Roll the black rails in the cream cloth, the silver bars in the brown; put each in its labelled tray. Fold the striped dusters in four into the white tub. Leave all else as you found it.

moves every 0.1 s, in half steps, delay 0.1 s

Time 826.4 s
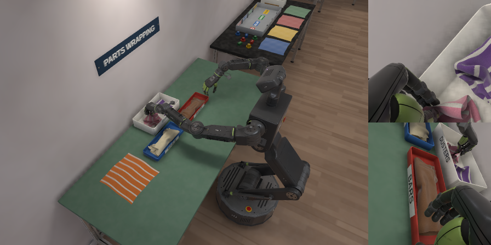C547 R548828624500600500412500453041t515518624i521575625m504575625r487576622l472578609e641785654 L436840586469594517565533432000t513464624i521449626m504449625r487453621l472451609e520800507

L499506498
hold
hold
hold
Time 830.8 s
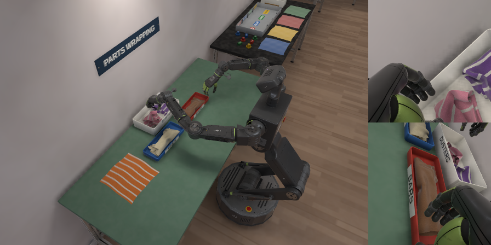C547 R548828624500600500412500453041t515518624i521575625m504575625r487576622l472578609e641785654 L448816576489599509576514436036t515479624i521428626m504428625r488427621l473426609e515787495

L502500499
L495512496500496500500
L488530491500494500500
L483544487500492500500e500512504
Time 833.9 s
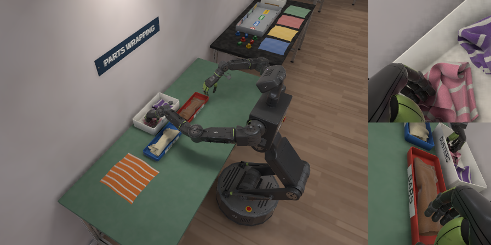C547 R548828624500600500412500453041t515518624i521575625m504575625r487576622l472578609e641785654 L441848573490599506585512448035t515478624i522429625m504428625r488427621l473426609e518800500

L501502497
Li500499500
hold
Li499499500
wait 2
Lt500513499i500487499m500488500r500488500l500488500
L499500498t500529499i500471499m500478501r500482501l500480498
Lt501539496i500463497m500475501r500476501l500477495
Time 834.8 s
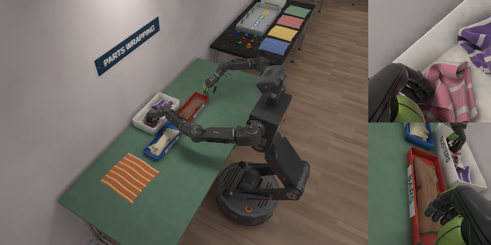C547 R548828624500600500412500453041t515518624i521575625m504575625r487576622l472578609e641785654 L441848574490599506585512448045t515483624i521422625m504422625r488421622l472419610e518800500

L499500498t501537493i500470495m500479500r500482500l500485495
Lt502524493i500490498r500487499l500491496
L499502498i500505502r500493499
Lt501501499i500507502
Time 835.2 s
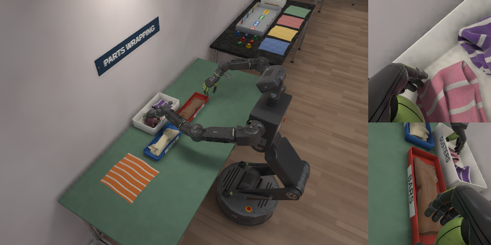C547 R548828624500600500412500453041t515518624i521575625m504575625r487576622l472578609e641785654 L441848574490599506585512448096t516522618i521391623m504398626r488399622l472399604e518800501

L500496500t500495502i500505502
L498496501t500491504
L498498501t501488505
Lt501488505
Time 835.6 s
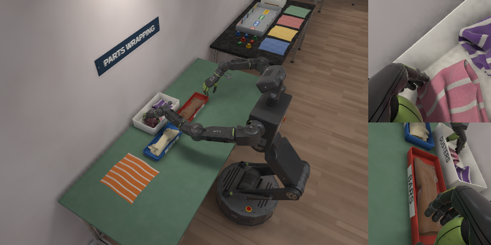C547 R548828624500600500412500453041t515518624i521575625m504575625r487576622l472578609e641785654 L440848574490599506585512448096t516519620i521396625m504397626r488396622l472398603e518800502

L499500498t501488504
L497502499t501489503
L497502499t501490502
hold
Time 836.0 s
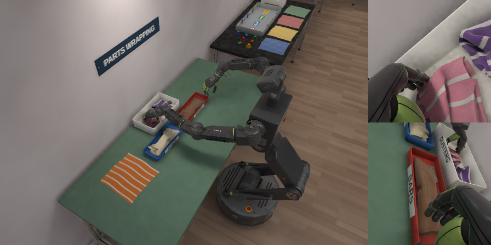C547 R548828624500600500412500453041t515518624i521575625m504575625r487576622l472578609e641785654 L440848575490599506585511448096t517508624i521397625m504397626r488396622l472398603e519799504

L500502500
L498500501
L497500499t501498500
Lt501500499
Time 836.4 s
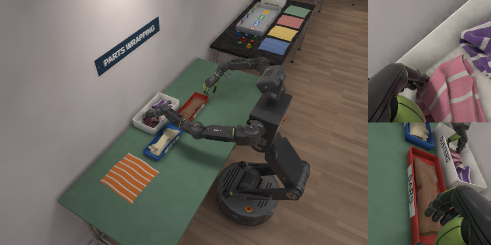C547 R548828624500600500412500453041t515518624i521575625m504575625r487576622l472578609e641785654 L439847575490599506585511448092t517504624i521397625m504397626r488396622l472398603e519799506

L499502498t500501499
L499500498
L500500500
L499500498
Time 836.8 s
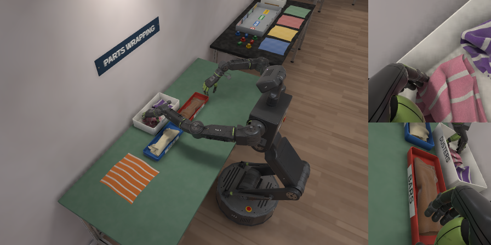C547 R548828624500600500412500453041t515518624i521575625m504575625r487576622l472578609e641785654 L439848575490599506585512448094t518506623i521397625m504397626r488396622l472398603e519799506

hold
L502500499
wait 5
Lt500499500
hold
hold
Lt499498501
hold
hold
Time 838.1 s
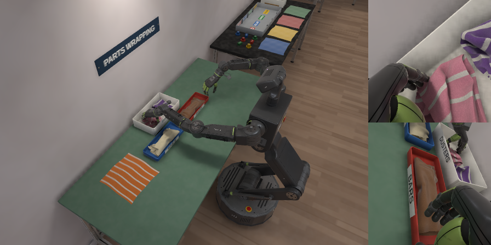C547 R548828624500600500412500453041t515518624i521575625m504575625r487576622l472578609e641785654 L439848575490599506585512448095t517507623i521397625m504397626r488396622l472398603e520799507

Lt499498501r500501500
L501490497t499484502i500511501m500511500r500512500l500508504
L502480496t499485501
L502466496t499488500i500511500m500511500r500512500l500509504
L502456496t499493499i500508499m500511500r500512500l500510503
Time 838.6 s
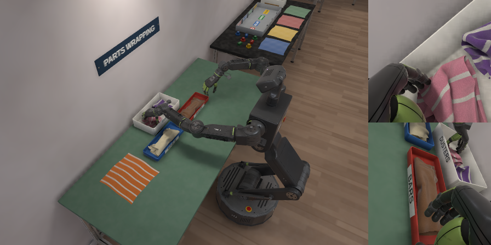C547 R548828624500600500412500453041t515518624i521575625m504575625r487576622l472578609e641785654 L439846575490599506585512448074t516495625i521406626m504405626r488406622l472404606e519798506

L505452497501500502500t499491499i500509499m500512499r500512500l500511502
L507454496t500495500i500510500m500512500r500512500l500513501
L512456497501502502500t500496500i501511500m500507500r500505500l500505500
L516458500t500498500i500505500m500505500r500504500l500504500
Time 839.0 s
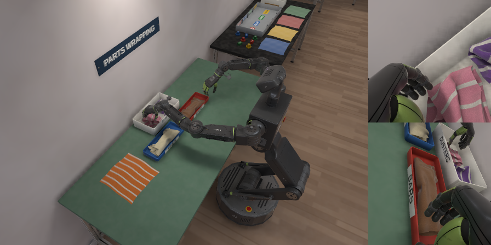C547 R548828624500600500412500453041t515518624i521575625m504575625r487576622l472578609e641785654 L439837575489599506585513448053t515485624i521417625m504419625r488420622l472417610e518795503

L519460500501500502500t500497500i500505500m500504500r500502500l500502500
L522460501t500497500
L520468502t500495500i500504500
L514478501t500501500i500501500
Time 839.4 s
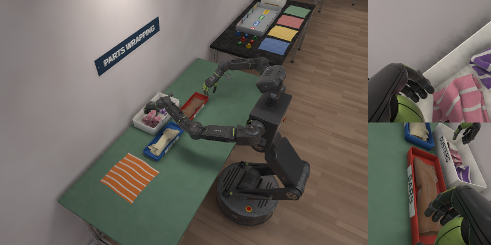C547 R548828624500600500412500453041t515518624i521575625m504575625r487576622l472578609e641785654 L443828575488599507584514448043t515483624i521424626m504424625r488424622l472422609e516792499

L509488499t500499500
Lt500501500
hold
hold
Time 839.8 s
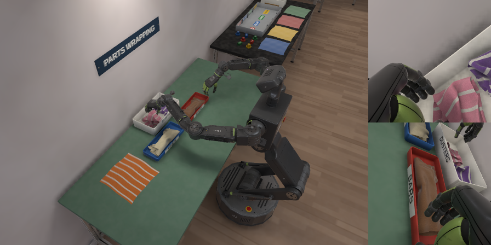C547 R548828624500600500412500453041t515518624i521575625m504575625r487576622l472578609e641785654 L445825576488599507584514448041t515482624i521426626m504425625r488424622l472422609e516791498

L502508503504502502500t500505500i500494500m500495500r500495500l500495500
L504518510505504504500
L507528515503508505500
L508534521503510505500
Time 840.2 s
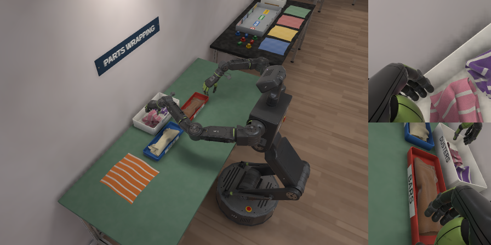C547 R548828624500600500412500453041t515518624i521575625m504575625r487576622l472578609e641785654 L445828578486599509583517446050t515486624i521420626m504421625r488420622l472417610e516793497

L508536521506510506500
L507536519506508506500e505518504
L506534513503506505500
L504530507502504503500
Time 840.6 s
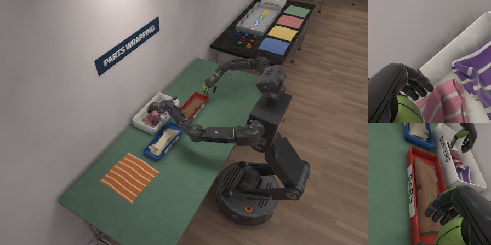C547 R548828624500600500412500453041t515518624i521575625m504575625r487576622l472578609e641785654 L446837583483598513578522441051t515486624i521420626m504420625r488419622l472417609e517798498

L503528501
L501526497
L500524496
L499520494
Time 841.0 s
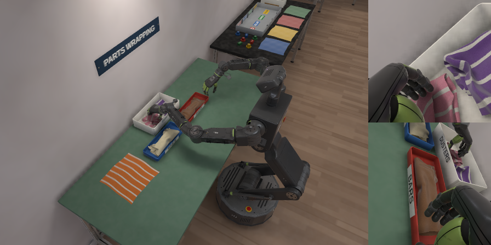C547 R548828624500600500412500453041t515518624i521575625m504575625r487576622l472578609e641785654 L446843583482597514577523441051t515486624i521420626m504420625r488419622l472417609e518801499

L495510489
L492500484
L490498480
L489498478
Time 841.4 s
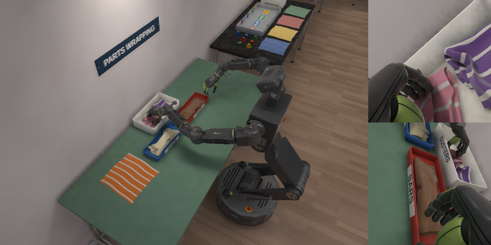C547 R548828624500600500412500453041t515518624i521575625m504575625r487576622l472578609e641785654 L444846581482597514577523441051t515486624i521420626m504420625r488419622l472417609e518802498

L489498478
L490498480
L493498485
L496498490
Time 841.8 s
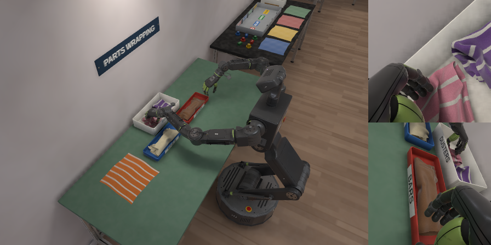C547 R548828624500600500412500453041t515518624i521575625m504575625r487576622l472578609e641785654 L442846577482597514577523441051t515486624i521420626m504420625r488419622l472417609e518803496

hold
L502498496
hold
hold
